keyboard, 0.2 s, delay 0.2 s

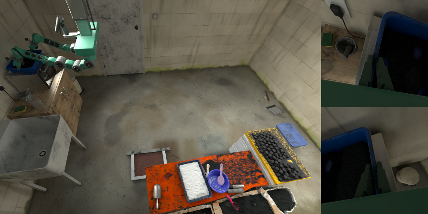R -1552 1102 1647, -70 71 -13, -17 2 98, 14. L -1486 1096 1301, -49 87 -7, -18 -2 98, 13. Base. Camera 2209, 4 79 61, 100 -6 0

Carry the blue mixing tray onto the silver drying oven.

R> x14 L> x12
